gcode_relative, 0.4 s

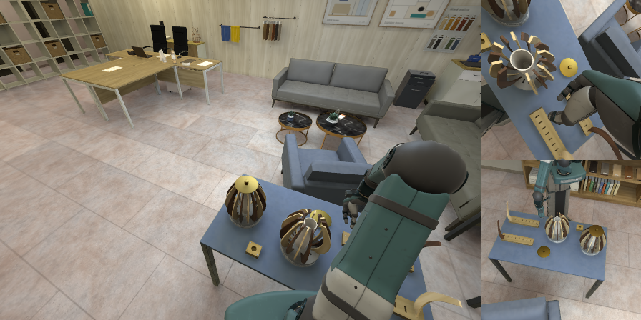R 392 -299 1124, -60 9 -80, 79 -12 -60, 17, tips 15 24 125, 15 69 126, 6 43 74. Base. Camera 24 168 1820, 75 -4 -66, -6 -100 0

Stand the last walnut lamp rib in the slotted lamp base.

G91 G1 X-21.8 Y-72.0 Z0.1 A-0.1 B-0.3 C-44.2 S16.6
